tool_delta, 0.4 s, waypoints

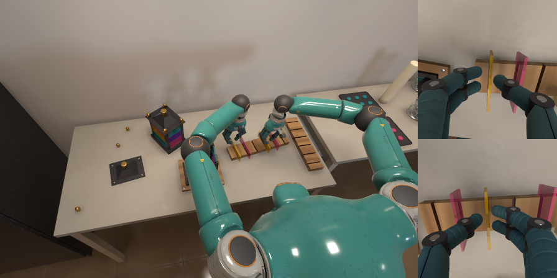R 310 866 644, -1 100 -1, -95 -1 -33, 12, tips 0 -15 146, 12 14 146, -12 14 146. L 141 865 642, -1 100 0, 94 1 33, 15, tips 0 17 145, 12 -15 146, -12 -16 146. Base. Camera 953, 2 80 59, 100 -3 0

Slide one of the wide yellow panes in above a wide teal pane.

R500500500500500500501t500499500i500500501m500500500 L498502506500500500500t500500500i500500500m500500500 B500500500
